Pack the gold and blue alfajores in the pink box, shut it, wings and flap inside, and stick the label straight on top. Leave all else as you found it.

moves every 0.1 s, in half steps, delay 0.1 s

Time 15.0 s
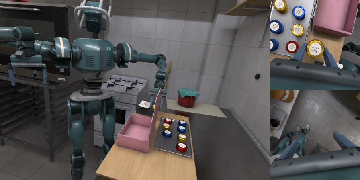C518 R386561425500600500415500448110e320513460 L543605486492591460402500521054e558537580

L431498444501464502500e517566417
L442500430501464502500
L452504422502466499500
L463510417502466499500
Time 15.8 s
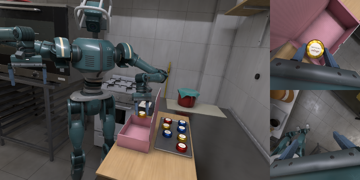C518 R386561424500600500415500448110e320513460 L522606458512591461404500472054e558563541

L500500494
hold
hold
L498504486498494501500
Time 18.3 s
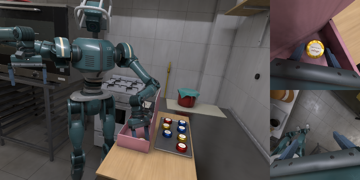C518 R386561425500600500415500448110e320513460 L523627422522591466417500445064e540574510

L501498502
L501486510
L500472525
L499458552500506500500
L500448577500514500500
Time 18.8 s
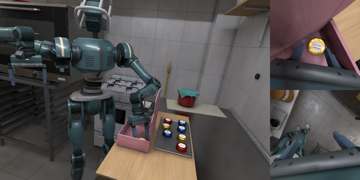C518 R386561425500600500415500448110e320513460 L522623426522591466416500445064e542574512

L501448589500526500500
L502452593502534501500
L502460593504536501500e550460586
L503466588502538501500
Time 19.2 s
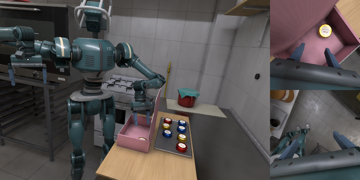C518 R386561425500600500415500448110e320513460 L523612445515592462407500463064e552569528

L506470585502538501500
L507472583502538499500
L509476580502538499500
L515480579502538501504
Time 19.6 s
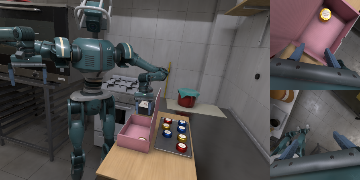C518 R386561425500600500415500448110e320513460 L524606464504592461400500491064e560559548

L520486577502538501500
L528490573502538499504
L540492566502536499500
L552494557502536499500
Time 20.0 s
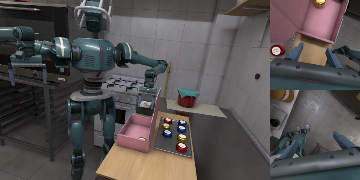C518 R386561425500600500415500448110e320513460 L529603480493593463402500520072e561546568

L566496538500538500500
L575498519499538498500
L578496496501538498500
L579494477501538498503
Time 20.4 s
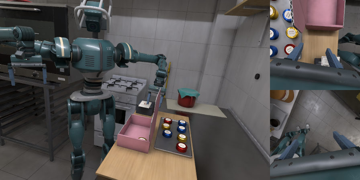C518 R386561425500600500415500448110e320513460 L544602488483593467411500546072e558536580

L572494460501538498500
L567494447501538498500
L554498430501538498500
L543502414501538498500e514538389
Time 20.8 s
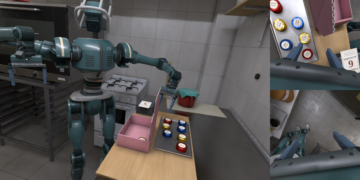C518 R386561425500600500415500448110e320513460 L559601478475593474428500569075e561543569

L524516405501538498500
L509526400501534496500
L494536413501520496500
L487538429499508498500
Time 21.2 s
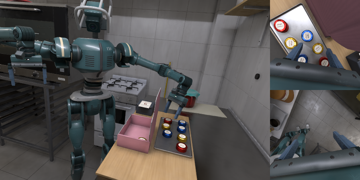C518 R386561425500600500415500448110e320513460 L563604458470594482448499585075e562551544

L486538448
L489532466
L492526479
L495520489
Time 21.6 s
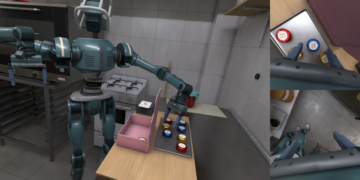C518 R386561425500600500415500448110e320513460 L561612448470594483450499586075e559555531

L497512497
L500504500
hold
hold
L500514500499500498497
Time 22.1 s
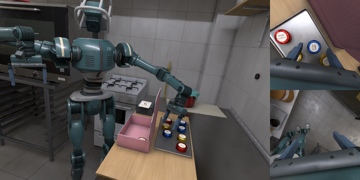C518 R386561425500600500415500448110e320513460 L560614447470594483449500586075e558557529

L502532499499500498496
L500546500
L502548499500500500497
L500546500
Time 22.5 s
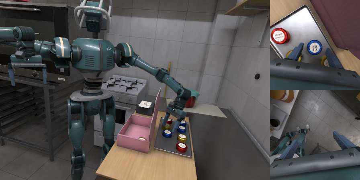C518 R386561425500600500415500448110e320513460 L561620447471594482449500586071e558559529

L502536499500500500497
L500522500
hold
hold
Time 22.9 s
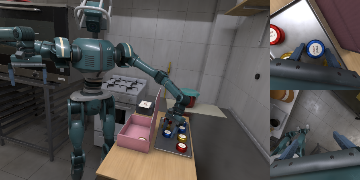C518 R386561425500600500415500448110e320513460 L560628447470594483449500586065e556562527

L502498499500500500497
hold
L500500500500500500497
hold
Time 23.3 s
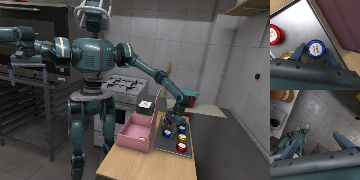C518 R386561425500600500415500448110e320513460 L561628447470594483450500586062e556562527

L500500500500500500497
hold
L500500500500500500497
hold
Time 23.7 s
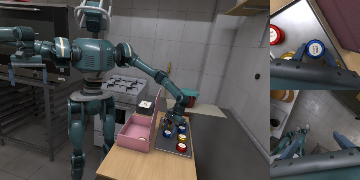C518 R386561425500600500415500448110e320513460 L561628447470594483450500586056e556562527

L500498500
L501484504500500500497
L501466512500498500500
L505448536500494500500
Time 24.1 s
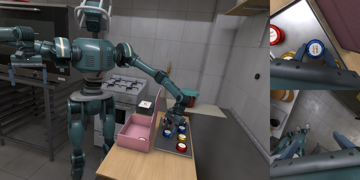C518 R386561425500600500415500448110e320513460 L561626447470594483449500586053e556562528

L506440562500486500500e529466579
L505446581500476500500
L501458589501468502500
L494468588501464502500
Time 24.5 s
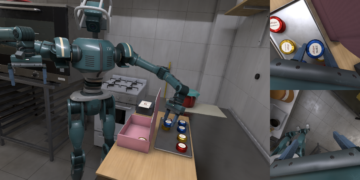C518 R386561425500600500415500448110e320513460 L562615459473594480440501580052e561555543

L487474582501464502500
L477480576501464502500
L465482571501464502500
L451482558501464502500
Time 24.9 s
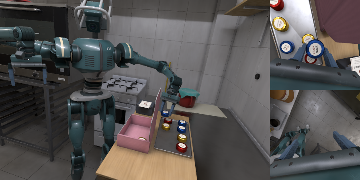C518 R386561425500600500415500448110e320513460 L559609477480594473421500561052e561547566

L441482544501466502500
L432484526501466502500
L430486508501464502500
L430488487501462502500
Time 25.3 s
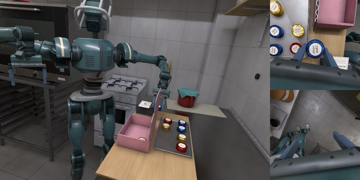C518 R386561425500600500415500448110e320513460 L547605487487594468408500538052e559538578

L434490470501464502500
L440494454501464502500
L450498443501464502500
L458502435500464500500e506562405
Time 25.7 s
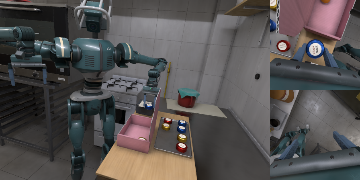C518 R386561425500600500415500448110e320513460 L533603481496594466401500511052e560545571

L467506430502464499500e500556399
L476514424500462500500
L484518425500464500500
L490516440500472500500
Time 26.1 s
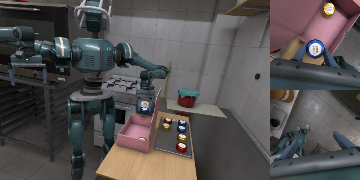C518 R386561425500600500415500448110e320513460 L525604466506594466401500484052e560558549

L495512458500482500500
L499508480
hold
L500500500498500501500
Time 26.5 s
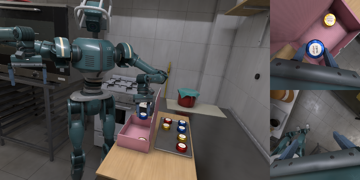C518 R386561425500600500415500448110e320513460 L524607456511594468405500469052e557563538

hold
L499500498500498500500
L501506487500494500500
L501514471500488500500
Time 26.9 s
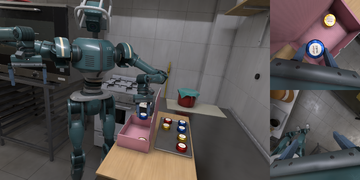C518 R386561425500600500415500448110e320513460 L524607456511594467405500468052e557564538

L498526455500480500500
L502536444500476500500
L506546443500482500500
L508552450500490500500
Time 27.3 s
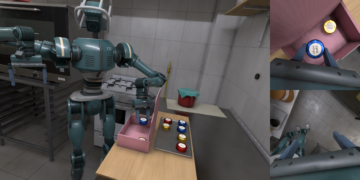C518 R386561425500600500415500448110e320513460 L524612447515594469410500456052e553568529

L507550463
L506542476
L503532487
L502526493e497502497
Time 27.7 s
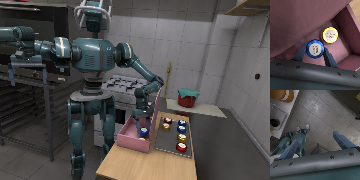C518 R386561425500600500415500448110e320513460 L526623438516594470412500452052e548572523

L501518498
L500512500
hold
hold
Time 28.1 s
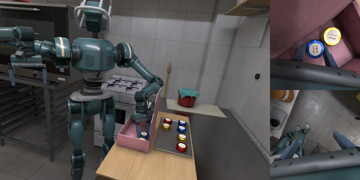C518 R386561425500600500415500448110e320513460 L526627438517594470412500452052e548573523

L500500500500500500511
hold
hold
hold
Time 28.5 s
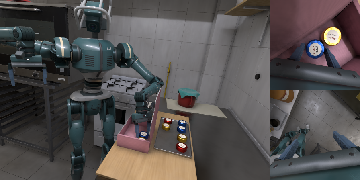C518 R386561425500600500415500448110e320513460 L526628438517594470412500452063e548573523

L500498500
L499484504
L499468511
L495448528500506500500
L491436546501514502500
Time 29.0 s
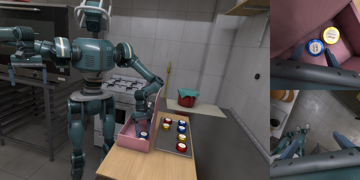C518 R386561425500600500415500448110e320513460 L526624439516594470412500452063e549572523

L491440560502524501500
L495452566502530501500
L496462565502534501500
L496470563504536499500
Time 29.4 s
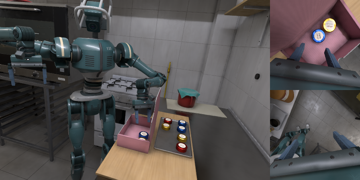C518 R386561425500600500415500448110e320513460 L524611451511594468406500467063e555566533

L500474562504536499500
L504476561502536501500
L508478560502536501500
L510480560502536499504
